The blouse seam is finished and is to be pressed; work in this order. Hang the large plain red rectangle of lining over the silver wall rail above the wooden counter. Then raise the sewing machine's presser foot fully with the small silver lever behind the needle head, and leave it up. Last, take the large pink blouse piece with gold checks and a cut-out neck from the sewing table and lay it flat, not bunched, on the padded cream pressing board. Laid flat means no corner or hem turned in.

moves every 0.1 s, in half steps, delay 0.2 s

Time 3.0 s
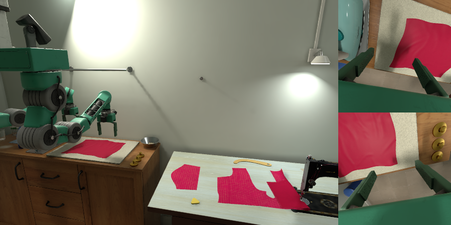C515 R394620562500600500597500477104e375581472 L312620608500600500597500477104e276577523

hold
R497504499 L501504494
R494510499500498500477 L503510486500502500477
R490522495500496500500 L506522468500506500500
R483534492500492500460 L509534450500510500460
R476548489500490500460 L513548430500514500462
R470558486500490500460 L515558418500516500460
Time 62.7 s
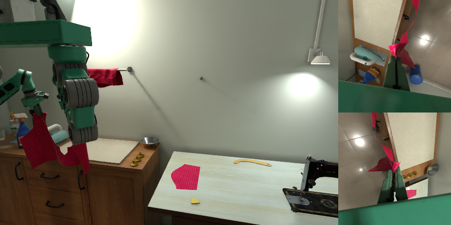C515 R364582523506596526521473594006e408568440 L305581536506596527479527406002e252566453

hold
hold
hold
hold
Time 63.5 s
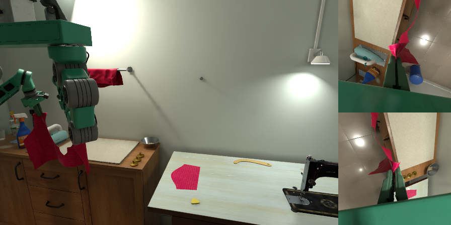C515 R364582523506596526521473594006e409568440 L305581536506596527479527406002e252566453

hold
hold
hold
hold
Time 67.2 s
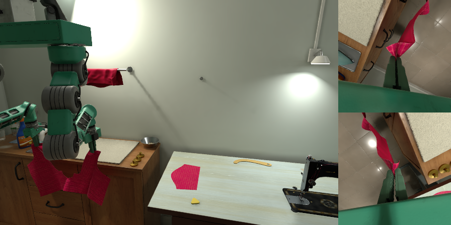C515 R388633511502600507549493587006e400572414 L292633534502600507506507400002e263571439

R517562493493506501500 L486562499494494502500
R513542494496504501500 L490542498496496501500
R507526496 L494526500
R504512499500502500500 L496512501
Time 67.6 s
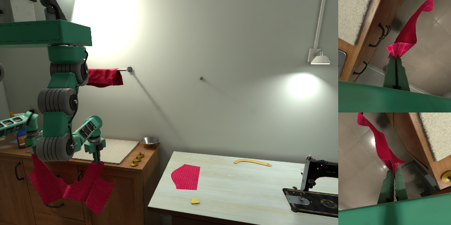C515 R392647510500600500554500584006e394575415 L289647534500600501511501401002e267574441

hold
hold
hold
hold
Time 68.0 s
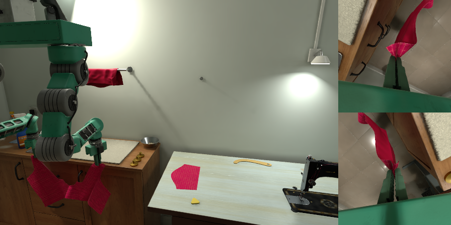C515 R393650509500600500555500584006e393575415 L288650534500600500511500401002e268575442

hold
hold
hold
hold
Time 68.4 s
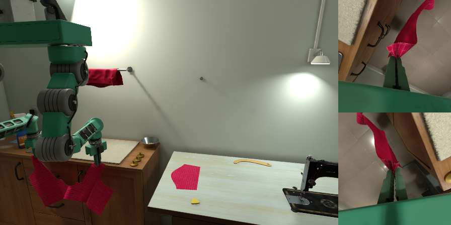C515 R393650509500600500555500584006e393575415 L288650534500600500511500401002e268575442

hold
hold
hold
hold
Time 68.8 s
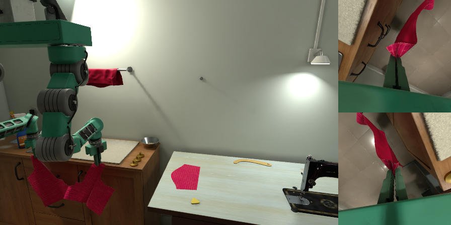C515 R393650509500600500555500584006e393575415 L288650534500600500511500401002e268575442

hold
hold
hold
hold
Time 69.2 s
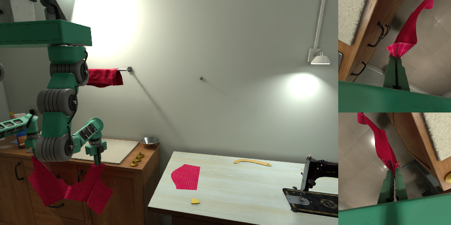C515 R393650509500600500555500584006e393575415 L288650534500600500511500401002e268575442

hold
hold
hold
hold
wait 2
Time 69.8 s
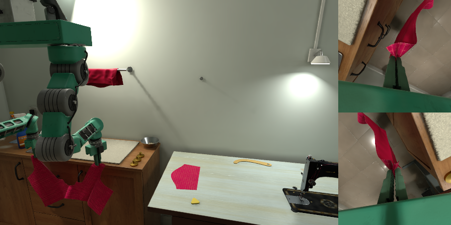C515 R393650509500600500555500584006e393575415 L288650534500600500511500401002e268575442

hold
hold
hold
hold
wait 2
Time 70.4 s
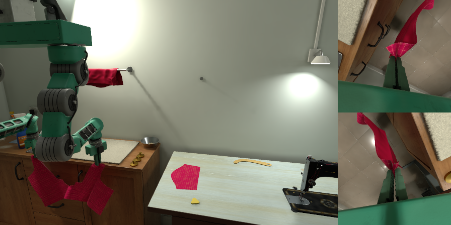C515 R393650509500600500555500584006e393575415 L288650534500600500511500401002e268575442

R502502506 L502502506
R505502514 L505502514
R509504532 L509504532
R511504546 L512504548
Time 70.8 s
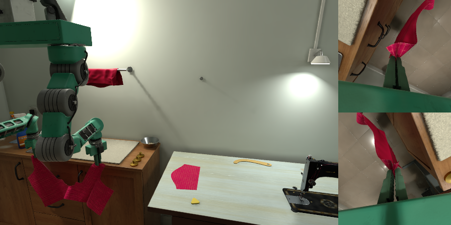C515 R393650510500600500555500584006e393575416 L288650534500600500511500401002e268575442

R516508561 L516508561
R518508566 L518508566
R519508571 L521508569
R519506571 L519508571500498500500
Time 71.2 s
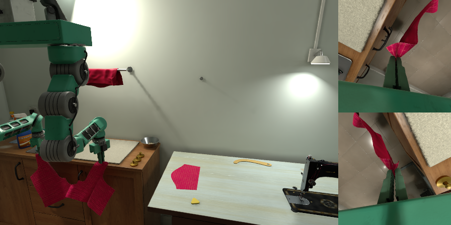C515 R396651521500600500555500584006e391581427 L291651545500600500511500401002e270581453

R518506572 L518506572
R517506571 L518504572
R515504572502500499500 L519502574502500499500
R515502572 L519502574
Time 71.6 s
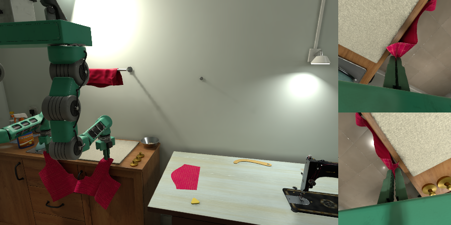C515 R400653535500600500555500584006e391586441 L295653559500600500512500401002e273587467

R515500572503500500500 L518500572503500500500
R514500570503500500500 L518500572503500500500
R512500572 L521502572
R512502572503500497500 L521502572503500500500
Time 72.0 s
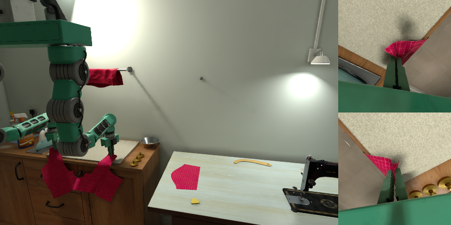C515 R402653547500600501555499584006e392588451 L299653572500600501512501401002e276589478

R514500573 L519500571504502499500
R512502572503498500500 L521500569
R505500573503496500500 L525502568504504499500
R498502571504494499500 L532500567504506499500
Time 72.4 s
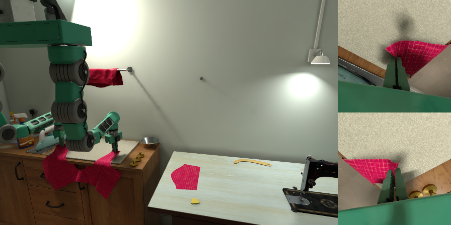C515 R405653563501600502555497584006e394589468 L303653587501600503511503401002e280589494

R491500572506490498500 L540502561504510499500
R484502570504488499500 L544502560504512499500
R481500572506486498500 L547502557506512500500
R481502572506486498500 L549498558506512500500
